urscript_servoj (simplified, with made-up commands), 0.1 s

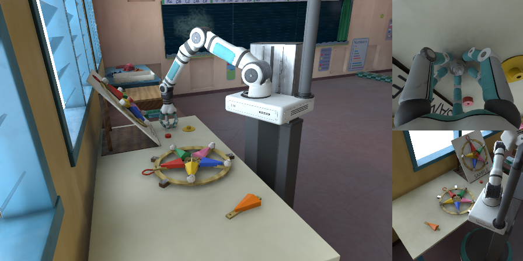R joints 76 55 86 0 39 -150, 202 -580 18, 0 0 -100, 27 96 0, 44, tips 0 -30 146, 29 -10 146, 19 26 146, -17 23 147, -29 -10 146. Torso joints 705. Base. Camera 1074 771 610, -58 -72 -37, -76 64 -5
servoj([1.3307, 0.9643, 1.5016, -0.0006, 0.6748, -2.6229])
rq_move(184)
set_thumb([0.000, -0.030, 0.146])
set_index([0.029, -0.010, 0.146])
set_middle([0.019, 0.026, 0.146])
set_ring([-0.017, 0.023, 0.147])
set_little([-0.029, -0.010, 0.146])
set_torso([0.705])
set_base([0.000, 0.000, 0.0000])

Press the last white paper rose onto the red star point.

servoj([1.3312, 0.9675, 1.5010, -0.0003, 0.6694, -2.6233])
rq_move(195)
set_thumb([0.000, -0.026, 0.146])
set_index([0.025, -0.008, 0.146])
set_middle([0.017, 0.023, 0.146])
set_ring([-0.014, 0.019, 0.147])
set_little([-0.025, -0.008, 0.146])
